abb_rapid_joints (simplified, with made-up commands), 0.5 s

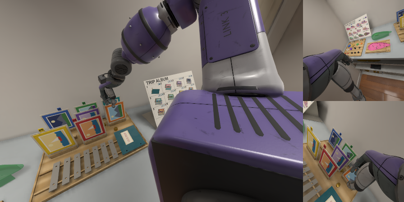R joints 21 143 -13 116 100 -20 49, 493 -384 206, 1 -2 -100, 98 -19 1, 26, tips 15 26 124, 21 67 125, 4 67 125, -12 68 122. L joints 98 119 -23 125 116 -85 21, 290 380 362, 0 1 -100, -100 0 0, 96, tips 15 12 123, 21 -106 124, 4 -106 125, -13 -107 122. Torso joints 380. Base. Head -65 30. Camera 140 -81 464, 36 -79 -50, -91 -42 0
T_ROB_R: MoveAbsJ [20.6,142.5,-13.2,115.7,100.3,-20.1,48.8], v10, fine, tool0;
T_ROB_R: g_MoveTo 25.9;
T_ROB_R: Set_thumb [15.3,26.2,124.1];
T_ROB_R: Set_index [21.1,67.0,125.3];
T_ROB_R: Set_middle [3.6,67.1,125.2];
T_ROB_R: Set_ring [-12.1,67.9,121.5];
T_ROB_L: MoveAbsJ [97.8,119.1,-22.8,125.3,116.3,-84.6,20.5], v10, fine, tool0;
T_ROB_L: g_MoveTo 96.0;
T_ROB_L: Set_thumb [15.0,12.0,123.1];
T_ROB_L: Set_index [21.1,-105.6,124.2];
T_ROB_L: Set_middle [4.0,-106.2,125.3];
T_ROB_L: Set_ring [-12.6,-106.9,121.5];
Set_torso [380.0];
Set_base [0.0,0.0,0.0];
Set_head [-65.2,30.1];

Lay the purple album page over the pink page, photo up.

T_ROB_R: MoveAbsJ [-5.7,145.3,17.7,92.6,94.2,-45.3,76.1], v300, fine, tool0;
T_ROB_R: g_MoveTo 26.0;
T_ROB_R: Set_thumb [15.5,26.1,124.1];
T_ROB_R: Set_index [21.1,66.8,125.3];
T_ROB_R: Set_middle [3.6,67.2,125.2];
T_ROB_L: MoveAbsJ [98.1,119.1,-22.9,125.4,116.4,-84.6,20.5], v10, fine, tool0;
Set_base [-0.1,-0.1,0.0];
